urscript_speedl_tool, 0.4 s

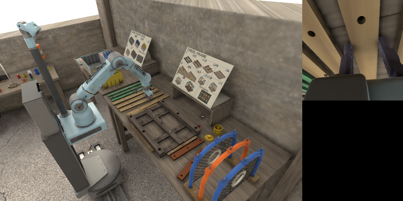R -110 932 1309, -1 100 0, 53 1 -85, 39. Base. Camera 950, -5 60 80, 100 8 0

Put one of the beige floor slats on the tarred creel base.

speedl(in_tool([-0.004, 0.042, -0.101, 0.00, 0.00, 0.12]), a=5)
rq_move(150)
set_base([0.000, 0.000, 0.000])
